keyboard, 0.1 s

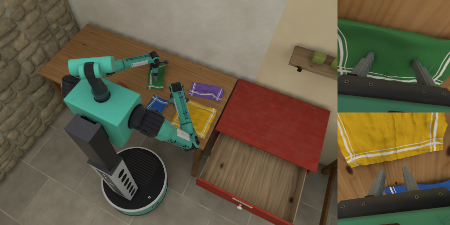R 2 1506 978, 0 100 -1, -46 0 -89, 38. L -155 1572 1319, 1 100 0, -8 0 -100, 84. Base. Camera 2385, -3 85 52, 100 4 0

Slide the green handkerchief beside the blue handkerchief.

R> w2 L> a6 s1 e4
